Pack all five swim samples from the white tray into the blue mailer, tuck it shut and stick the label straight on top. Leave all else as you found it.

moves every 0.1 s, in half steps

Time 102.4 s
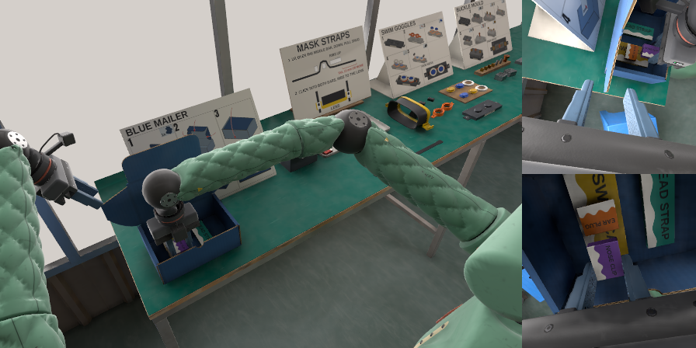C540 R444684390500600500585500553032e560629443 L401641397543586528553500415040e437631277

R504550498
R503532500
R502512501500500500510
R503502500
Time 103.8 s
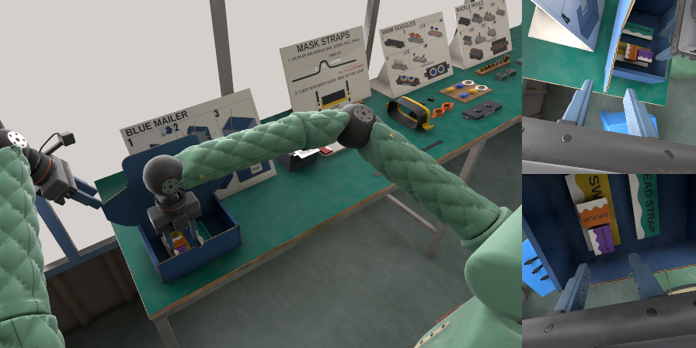C540 R448672391500600500585500552050e564624445 L401641397543586528553500415040e437631277

R592458554500518500500e569476558
R594468558500526500507e572482558
R594474562500532500500e577484557
R591478565498534499506e577488554
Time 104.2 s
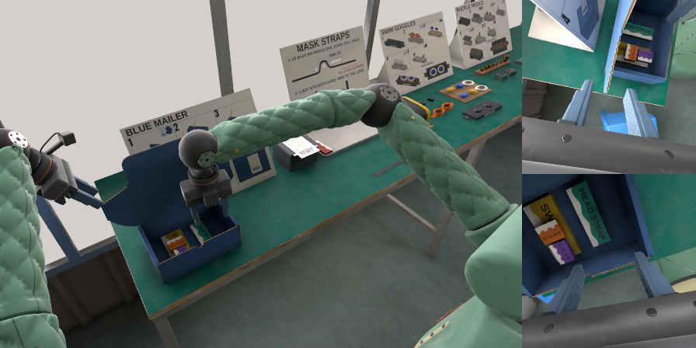C540 R467665403499600500593501537064e581618458 L401641397543586528553500415040e437631277

R591478568498534499500e579488551
R589482571500532497507
R585484573501532498500
R584486578500534500507
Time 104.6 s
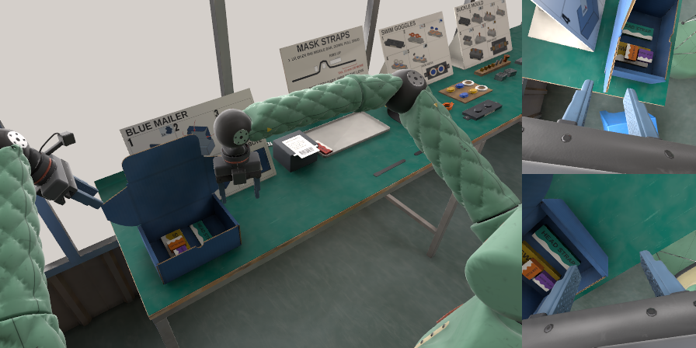C540 R485661418500600500599500513077e601614469 L401641397543586528553500415040e437631277

R580490580500532500500e579500538
R579492584498532499506e582500535
R576492584501532498500
R574494585501532498507
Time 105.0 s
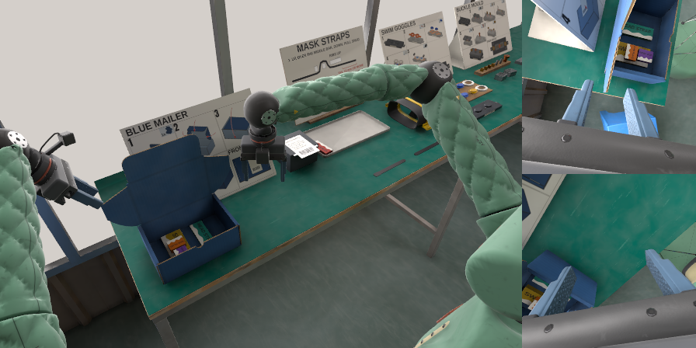C540 R500660435500600500600500490090e620613476 L401641397543586528553500415040e437631277

R570498589500534500500
R569500591500534500506e570514527
R566502591500532500500e567512521
R565504593500532500500e564514519
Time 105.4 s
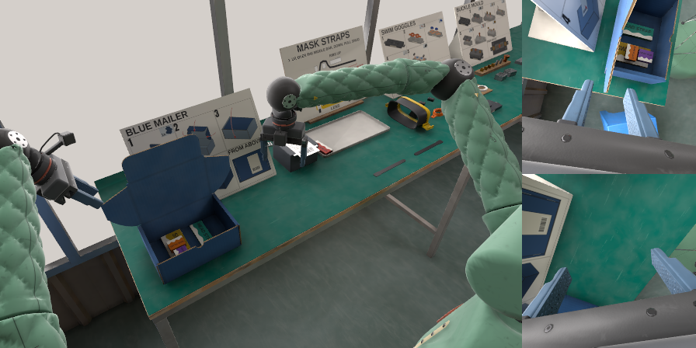C540 R514661454500600500594500467103e638615482 L401641397543586528553500415040e437631277

R562506593500532500500e559520518
R560508592500532500500e555522517
R561512595501532498500e552524518
R559512594501532498500e549524515
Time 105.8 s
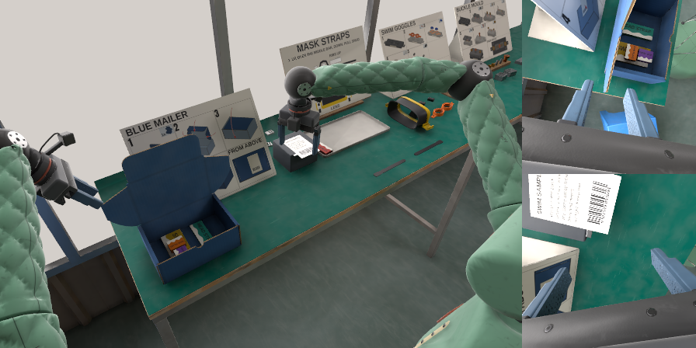C540 R527663474500600500584500446103e653618485 L401641397543586528553500415040e437631277

R558514598500532500500e546524513
R555516596500532500500e541524512
R557516597500530500500e539526512
R555516593501528498500e534526511
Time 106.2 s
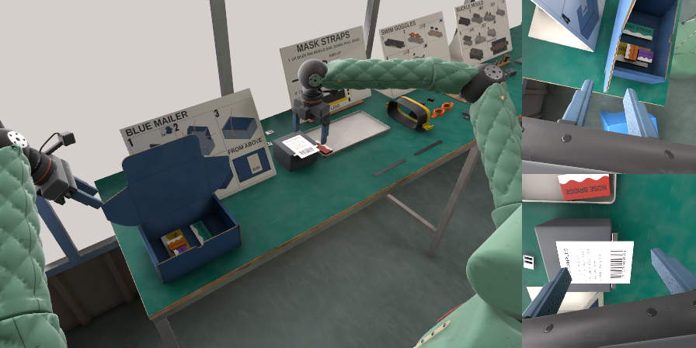C540 R538667494500600499569499428103e664622487 L401641397543586528553500415040e437631276

R546514578503520500500e523524510
R535512560502512501500e512518507
R520504533e501512506
hold
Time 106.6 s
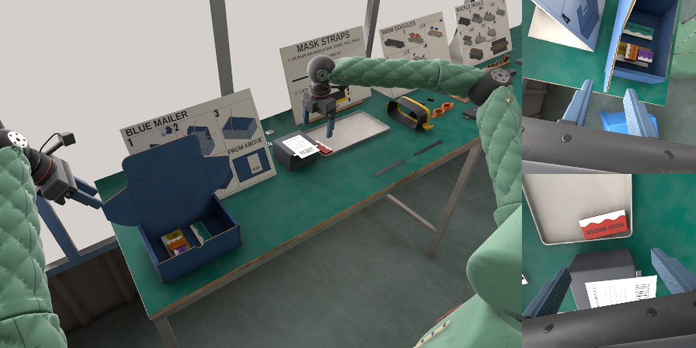C540 R545669507500600500562500421103e670626488 L401641397543586528553500416040e437631276

hold
hold
R511516506500500500496
R520536513500500500488
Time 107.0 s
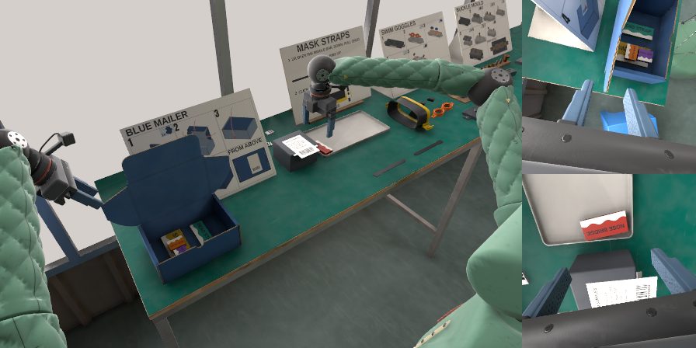C540 R545670507500600500562500421103e671626489 L401641397544586528553500415040e437631277

R531556522
R533562523
R527564518
R515556509e501524508
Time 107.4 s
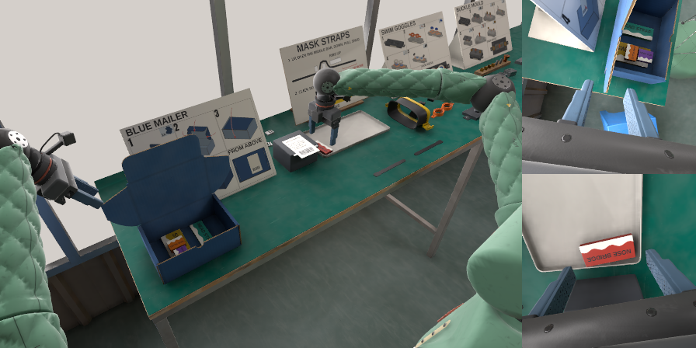C540 R551683512500600500562500421091e676633491 L401641397543586528553500415040e437631276

R509548505
R504540501
R502522501
R500508503
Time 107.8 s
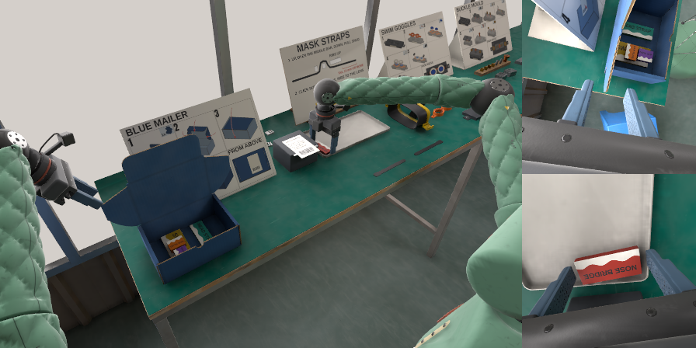C540 R552691512500600500562500421091e677636492 L401641397543586528553500415040e437631276

R497502508
R493502512502500501497
R493506509
R495510506
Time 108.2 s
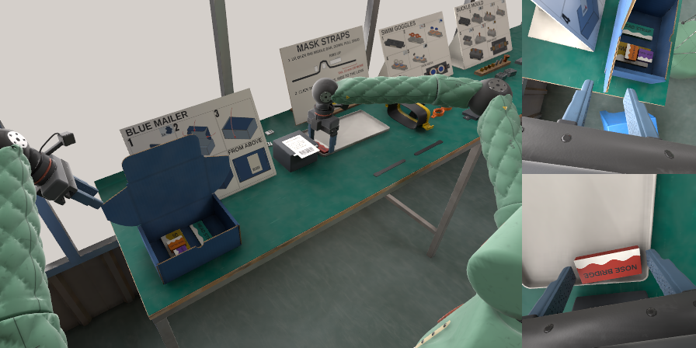C540 R550691514500600499562499422088e675636492 L401641397543586528553500415040e437631277

R499514504
R500516503502500501460
R500516503502500501460
R500516503503500502490
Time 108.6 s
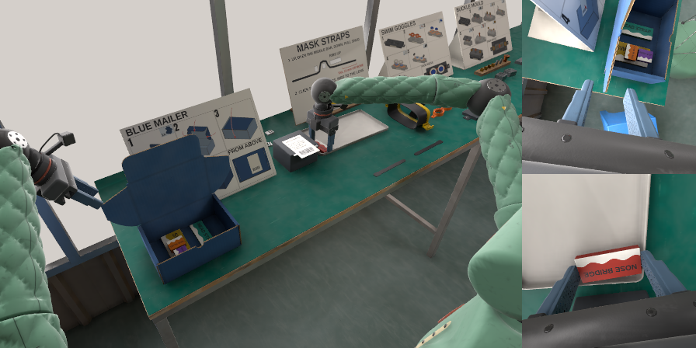C540 R550692514501600498562498422078e674636492 L401641397543586528553500415040e437631277

R500516503503500502490
R500516503503500502490
R500516503503500502490
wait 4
R502506501
R500496503
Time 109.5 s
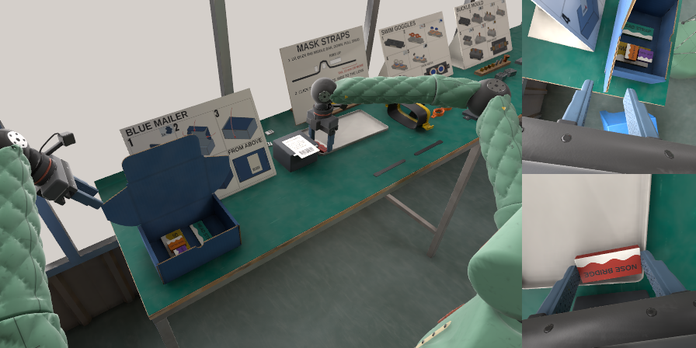C540 R550692514501600498562498422078e675636492 L401641397543586528553500415040e437631277

R499494512
R497494520
R496496525
R496500522502500501510
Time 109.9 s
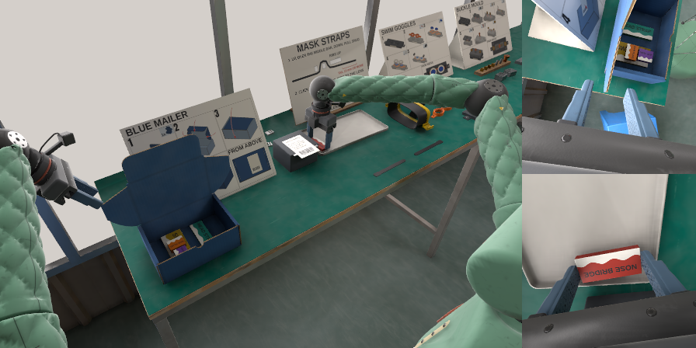C540 R549691519500600499562499422078e673637493 L401641397543586528553500415040e437631277

R499500514
hold
hold
R503498500
R503504500e486500502
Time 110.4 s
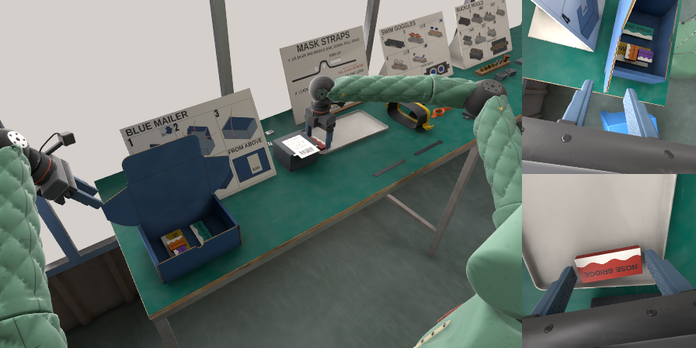C540 R549692520500600500562500422088e673637493 L401641397543586528553500415040e437631276

R503512500
R501510498
R501506498
hold
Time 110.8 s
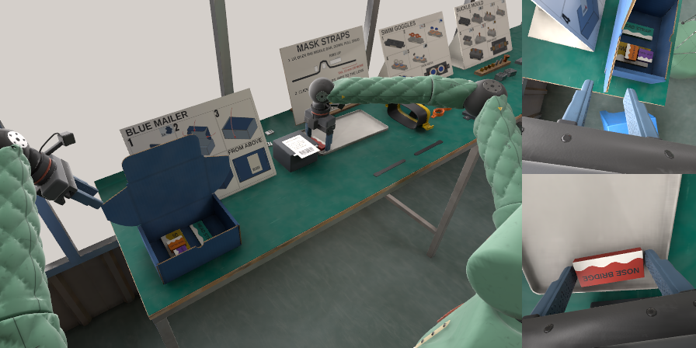C540 R548694520500600500562500422088e673637493 L401641397543586528553500415040e437631276

R503498500500500500460
R503498500500500500460
R503498500500500500460
R503498500500500500490
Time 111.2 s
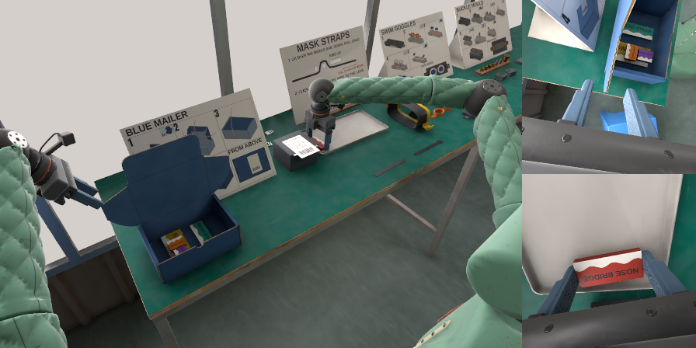C540 R548694520500600500562500422078e673637493 L401641397543586528553500415040e437631276

R503498500500500500490
R503498500500500500490
R503498500500500500490
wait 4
R503480500
R501458498
R498426493
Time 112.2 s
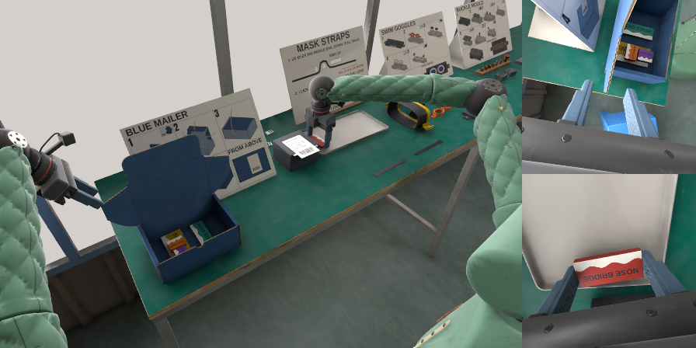C540 R548690520500600500562500422078e673636492 L401641397543586528553500415040e437631276

R492404484e473464489
R480398467500494500500e465456486
R469404448500486500500
R457422431500478500500
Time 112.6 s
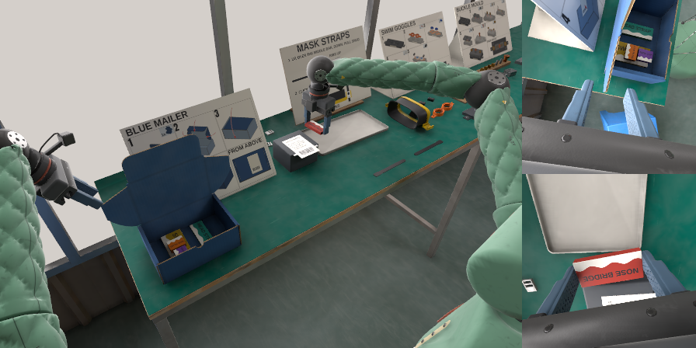C540 R544671513500600500566500425078e669627489 L401641397543586528553500415040e437631276

R450438418500470500500
R446456410500468500500e436476491
R445466404500466500500e435476490
R443474398500466500500e432480490
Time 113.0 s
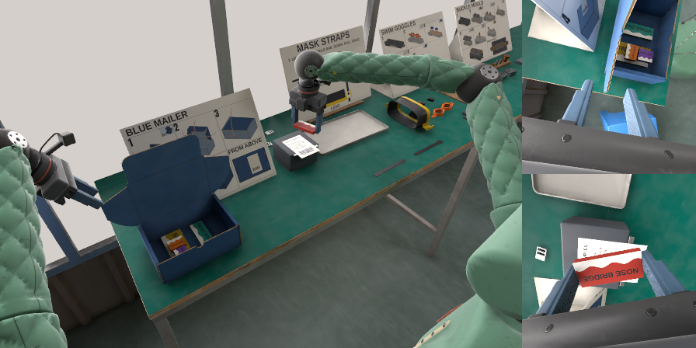C540 R533661495500600501581500441078e659621487 L401641397543586528553500415040e437631277

R441480399500466500500e429486491
R441484399497468500500e426490491
R443488400497468500500e425492490
R441490399499466502500e420494489
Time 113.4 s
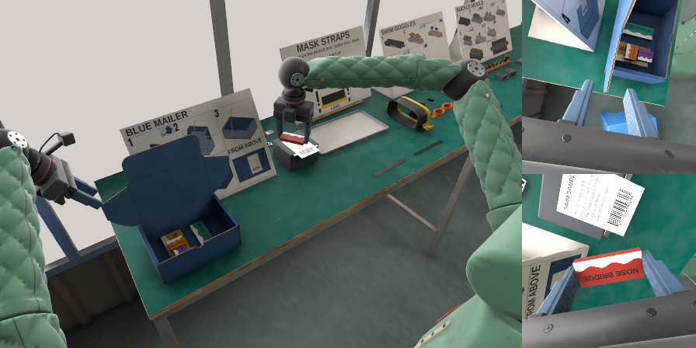C540 R520658474501600500593500463078e646617484 L401641397543586528553500415040e437631277

R442492402500466500500e418496485
R440494401500468500500e412496483
R437498401500468500500e409500480
R435498401499466502500e407500476
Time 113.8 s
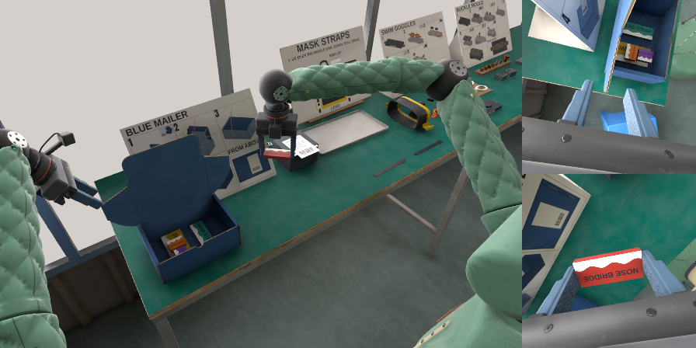C540 R507657453501600501599499486078e630614480 L401641397543586528553500415040e437631277

R434502406499466502500e404504474
R433504407499468502500e401508471
R428508407500466500500e396512468
R426510410500466500500e395514462
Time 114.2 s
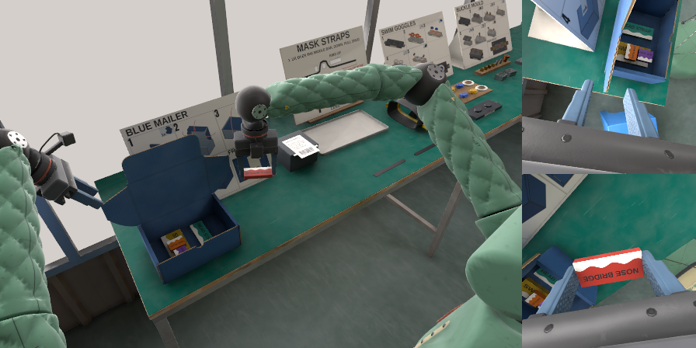C540 R492658434501600500600499510078e612614474 L401641397543586528553500415040e437631277

R423510413499466502500e395518459
R421516416499468502500e395524456
R418520419499466502500e393528452
R416522422502466501500
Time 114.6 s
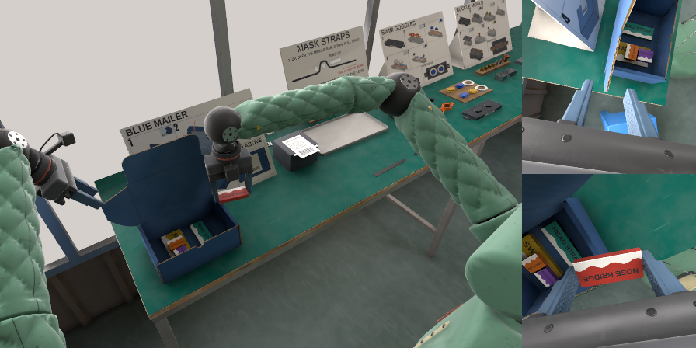C540 R475662416501600500594499534078e592616464 L401641397543586528553500415040e437631277

R419524428502468501500
R431522442502474501500
R449516458499480502500
R473506476499488502500
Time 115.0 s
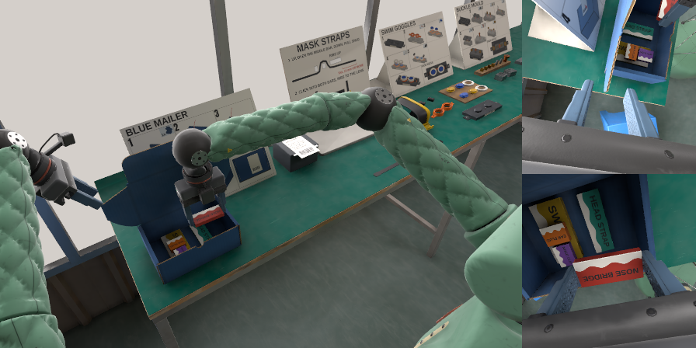C540 R460667404501600500586499551078e576621455 L401641397544586528553500415040e437631277

R493500492
hold
hold
R501530506e488522503
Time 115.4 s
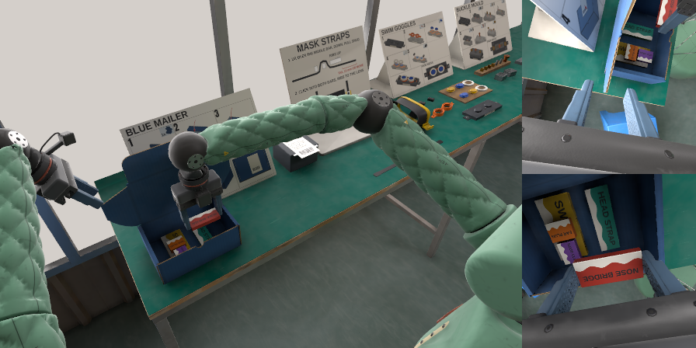C540 R459667403500600500585500553078e574622454 L401640397543586528553500415040e437631277

R497564513e485536509
R499582512
R501578506
R503564500
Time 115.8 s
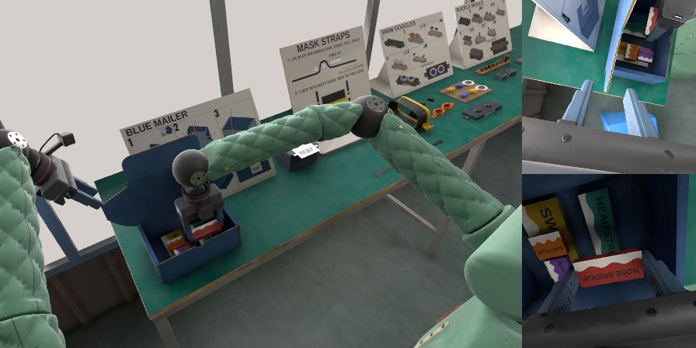C540 R458683405500600500585500553078e573628457 L401641397543586528553500416040e437631277

R503550500
R501530498
R501516498500498500511
hold
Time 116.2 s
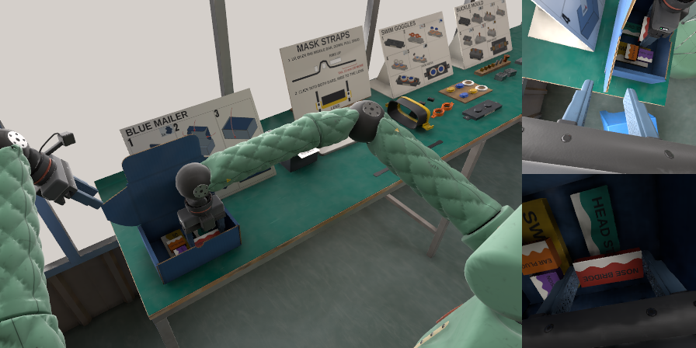C540 R458691405500600500585500553086e573632459 L401641397543586528553500415040e437631277

hold
hold
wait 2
R504472498 L515520507500500500493
R504442498499500502497 L527544514500500500484
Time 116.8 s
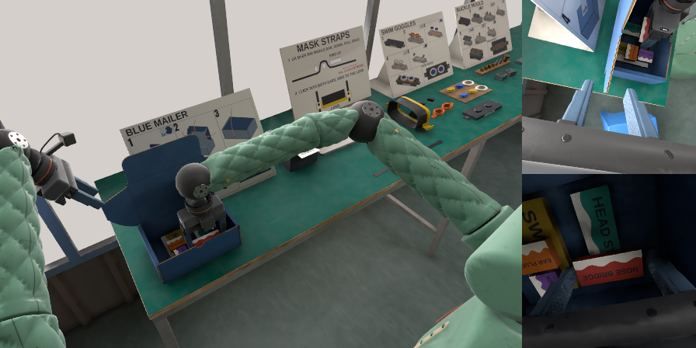C540 R458689405501600500584499554089e573632459 L402642398543586528553500415040e437631276

R504414498499504502500e497468480 L529548515
R501400498499508502500 L524536511500500500468
R496400495493520502488 L515518507
R492414494488530503476
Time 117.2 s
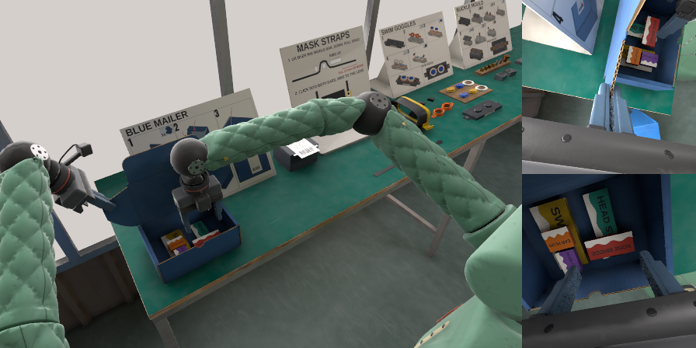C540 R458670404499600498588502548074e575623455 L406650400543586528554501416002e436634274

R486426495486536502500
R483428492486536502489
R484426485486536505500
R486426482486538505488e491480475
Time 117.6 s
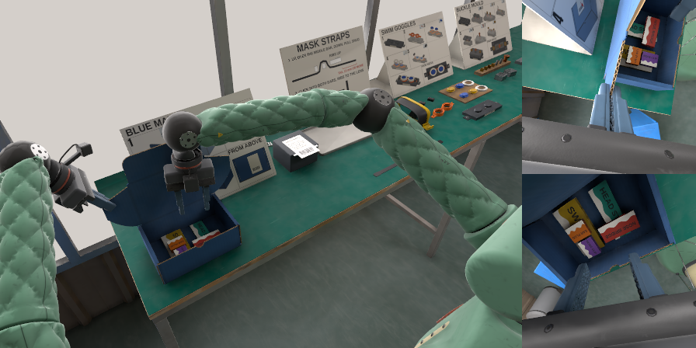C540 R454656402496599488597507523051e574619452 L406650400544586528553500415002e436634275

R489428479486538505500e490478474
R487426477486536505489e490480474
R487428480486536505500e488484476
R485428483485536503489e488484473
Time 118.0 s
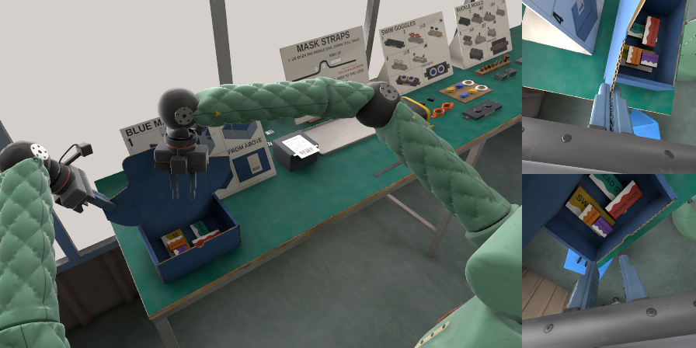C540 R451641398489597481599511495028e575612448 L406650400543586528553500415002e436634275

R481430488485536503500
R478428493486536505491
R473428499486538505500
R469432504486538505495
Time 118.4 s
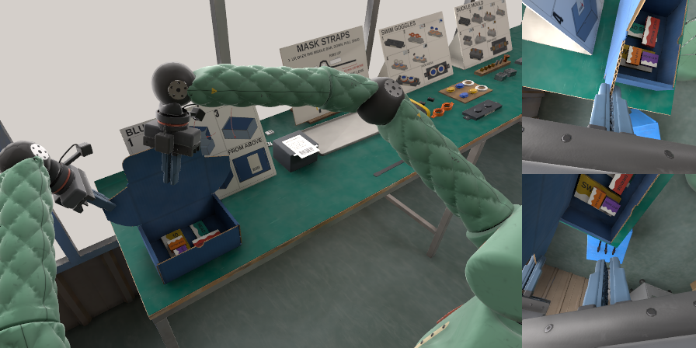C540 R446627396481595475594511468005e575608443 L406650400543586528553500415002e436634275

R461438511486536505500
R457446520486536505500
R451456530485538503500
R447462535486538505500
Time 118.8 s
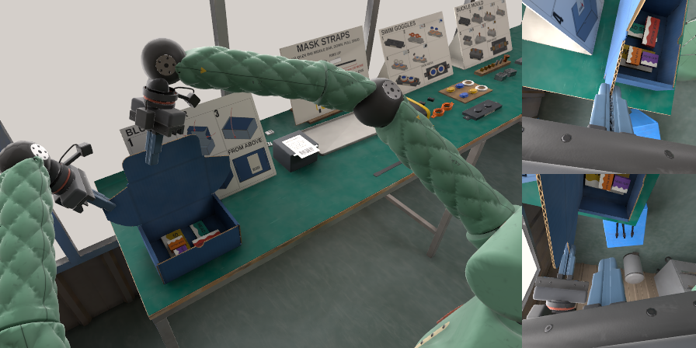C540 R436616400471591472582508443000e571606437 L406650400543586528553500416002e436634275

R447472540486536505500
R447482542486536505500
R446494547486538505500
R450506545489536504500
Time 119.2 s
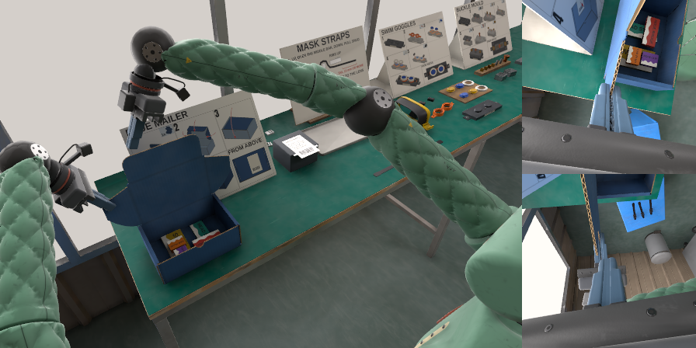C540 R424612409462588471564503423000e565608431 L406650400544586528553500415002e436634275

R464528530492526504500
R477546513495514504500e481530505
R490552503
R498540496
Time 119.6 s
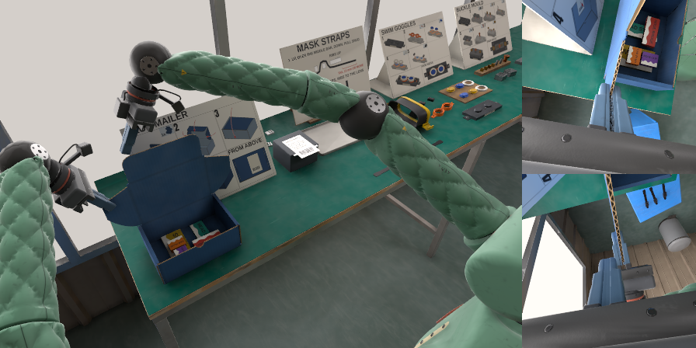C540 R418620413457586472554500416000e563611433 L406650400544586528553500415002e436634275

R512520481
R524500466
R535500451500502500500
R538512444
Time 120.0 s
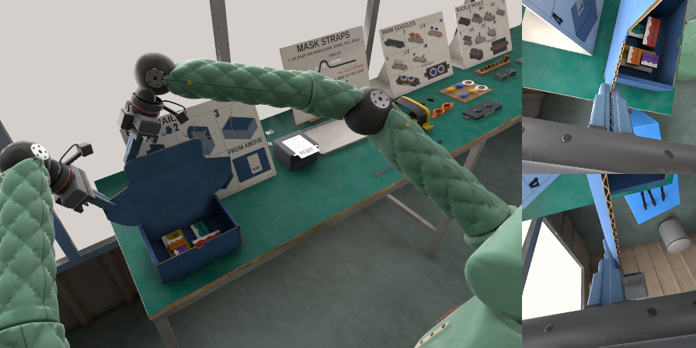C540 R421624407456586473553500415000e567610437 L406650400544586528553501415002e436634275

R537528445
R534540453
R528550464
R521558473e498518516 L500502500
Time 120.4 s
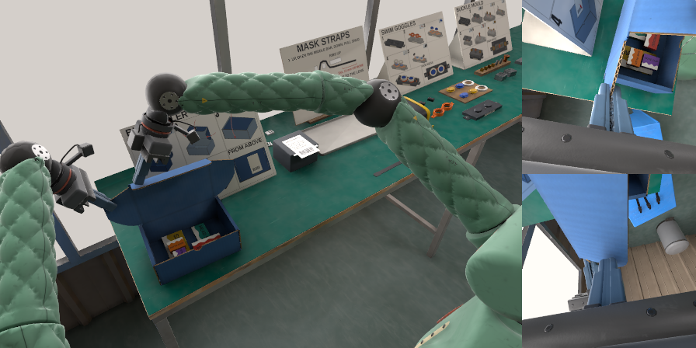C540 R427632398456586473553501415000e573609442 L406650400543586528552502415002e436634274

R511558486e491524511
R505552496e485530509
R500544503e481532508
R503534502e482526507
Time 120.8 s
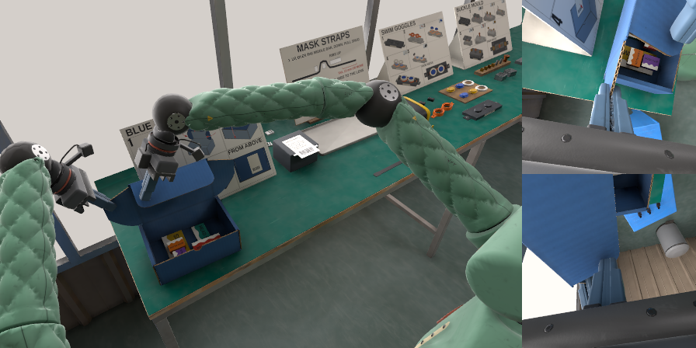C540 R428642397456586473553501415000e574611445 L406650400544585528553501415002e436634274

R522510484e498508506
R547484468e518488506
R565456475 L503502500499500502500
R572444495500500500510
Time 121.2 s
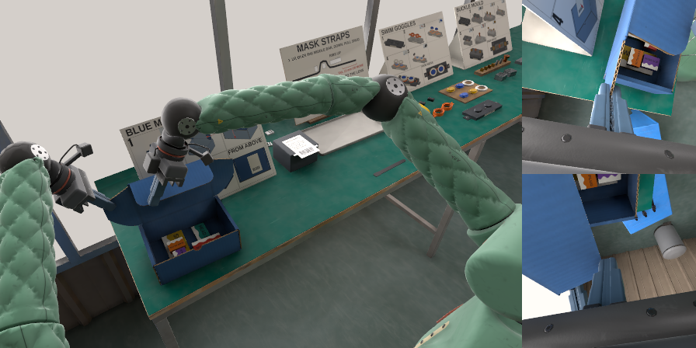C540 R435640393456586473553500415000e580607448 L406650400544585528553501415002e436634275

R575442520500498500506 L503502500
R580446537498498499514
R586460552
R592476561500500500523e575498550
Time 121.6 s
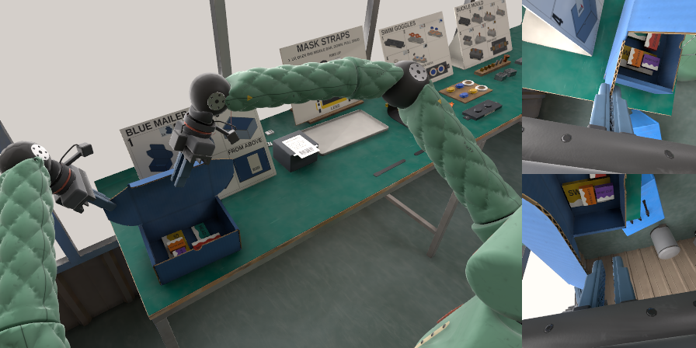C540 R451630399456586472553500415014e594603456 L406650400544585528553501415002e436634275

R594490565
R594494568501500498511
R589500571
R580502577498500499504e569524548
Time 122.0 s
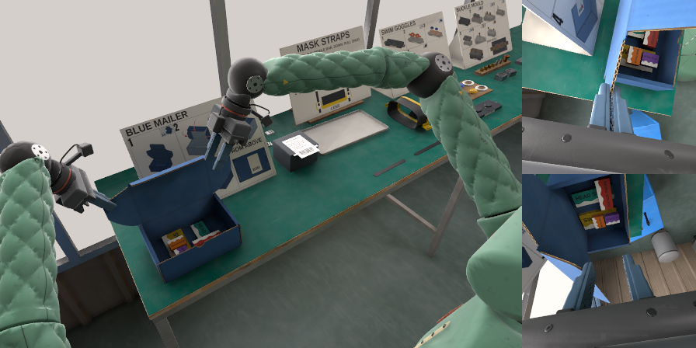C540 R470629414456586473553501415036e613603467 L406650400543585528553501415002e436634274

R559508581
R540514586
R513524594
R494528596
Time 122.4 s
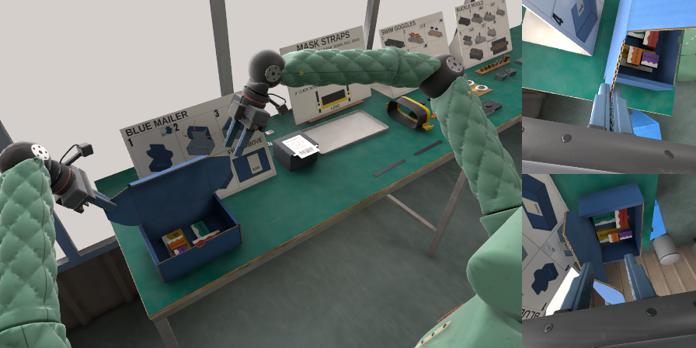C540 R479633432456586472553500415040e624609475 L406650400544585528553501415002e436634274

R482536575
R480538545
R487526520e478516503
Re484506498
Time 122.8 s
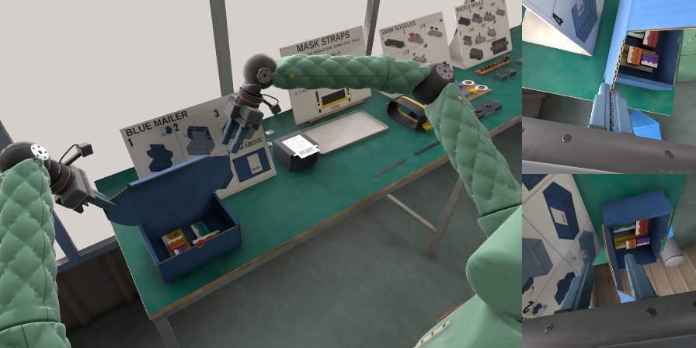C540 R474640443457586472553499415040e622615478 L406650400544585528553501415002e436634274

hold
hold
R489522491500500500493
R477546484500500500484
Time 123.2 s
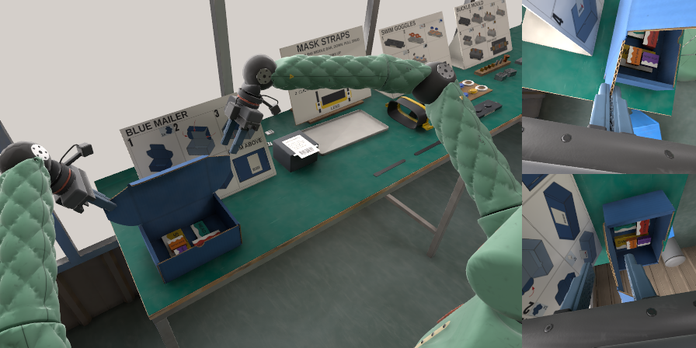C540 R474641443456586472553500415034e621615478 L406650400543585528553501415002e436635274

R473554482
R481538488
R492520491
hold
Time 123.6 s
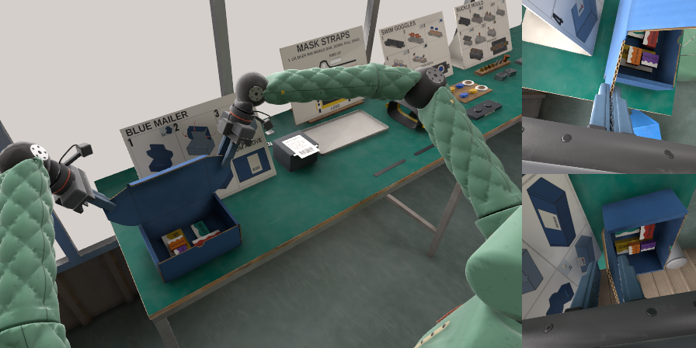C540 R469650440457586472553500415024e617618478 L406650400544585528553501415002e436634274

hold
R502496501502500501476
R502498501
R503498500500500500500
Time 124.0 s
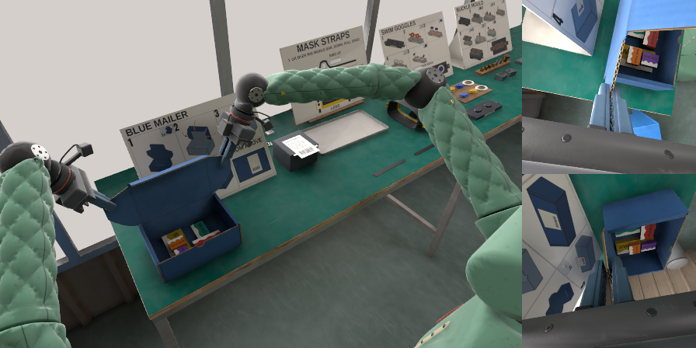C540 R469650440456586473553501415003e617618478 L406650400544585528553501415002e436634274

hold
R504498498500502500500 L504502498497498500500
R505498494500516500500 L506502495499484502500
R507496488500530500500 L511502489499470502500
